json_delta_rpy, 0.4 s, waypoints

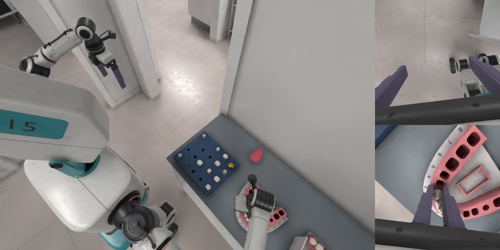R 326 -486 907, 0 0 -100, 51 -86 0, 17. L 400 330 1145, 0 0 -100, 0 -100 0, 128. Base. Camera 131 -388 1786, 37 35 -86, 62 -78 -5

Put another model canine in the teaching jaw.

{"right": {"position": {"x": 0.0, "y": 0.0, "z": -1.0}, "rotation": {"roll": 0.1, "pitch": 0.0, "yaw": 0.0}, "grip": 0.25}, "left": {"position": {"x": 0.4, "y": -0.1, "z": -0.2}}, "base": {"forward": -0.2, "left": 0.0, "turn_left": 0.0}}
